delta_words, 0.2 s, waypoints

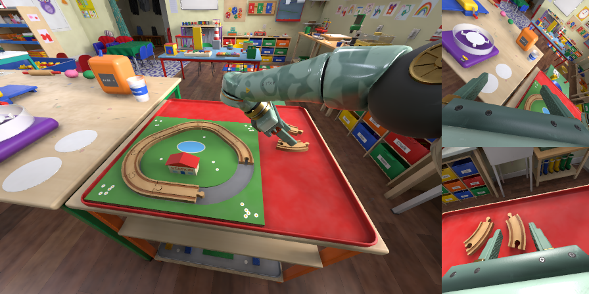R 202 272 348, 78 62 -7, -8 -1 -100, 56. L -440 45 148, -16 50 85, 88 -32 35, 110. Base. Head 7 43. Camera 1069, 0 68 73, 100 0 0

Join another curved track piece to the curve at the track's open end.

R right 15 down 9 near 1 L right 0 B500500500
